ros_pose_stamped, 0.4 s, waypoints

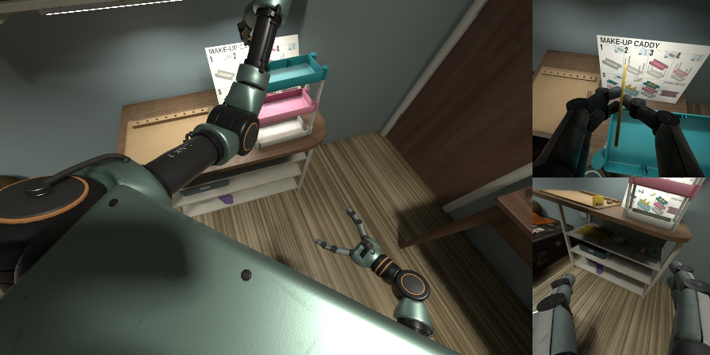R 387 -100 36, 46 82 -35, 89 -40 23, 126, tips 0 -75 146, 12 74 147, -12 74 147. L 703 359 393, 40 54 -74, 76 -65 -6, 0, tips 0 8 144, 12 -6 146, -12 -7 146. Base. Camera 115 29 677, 47 22 -86, 43 -90 0
right_pose: {position: {x: 0.3866, y: -0.0996, z: 0.0359}, orientation: {x: -0.651, y: -0.500, z: -0.524, w: 0.226}}
right_gripper: {position: 0.1261}
right_thumb: {thumb_x: 0.0000, thumb_y: -0.0749, thumb_z: 0.1456}
right_index: {index_x: 0.0115, index_y: 0.0736, index_z: 0.1467}
right_middle: {middle_x: -0.0115, middle_y: 0.0736, middle_z: 0.1467}
left_pose: {position: {x: 0.7029, y: 0.3587, z: 0.3929}, orientation: {x: -0.851, y: -0.380, z: -0.316, w: 0.177}}
left_gripper: {position: 0.0000}
left_thumb: {thumb_x: 0.0000, thumb_y: 0.0083, thumb_z: 0.1445}
left_index: {index_x: 0.0115, index_y: -0.0062, index_z: 0.1460}
left_middle: {middle_x: -0.0115, middle_y: -0.0067, middle_z: 0.1461}
base: {forward: 0.0000, left: 0.0000, turn_left: 0.000}

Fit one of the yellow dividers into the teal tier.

right_pose: {position: {x: 0.3866, y: -0.1002, z: 0.0359}, orientation: {x: -0.651, y: -0.500, z: -0.524, w: 0.227}}
left_pose: {position: {x: 0.7620, y: 0.2202, z: 0.3785}, orientation: {x: -0.851, y: -0.375, z: -0.323, w: 0.179}}
left_thumb: {thumb_x: 0.0000, thumb_y: -0.0108, thumb_z: 0.1342}
left_index: {index_x: 0.0115, index_y: 0.0084, index_z: 0.1386}
left_middle: {middle_x: -0.0115, middle_y: 0.0084, middle_z: 0.1385}
base: {forward: 0.0001, left: 0.0001, turn_left: 0.000}
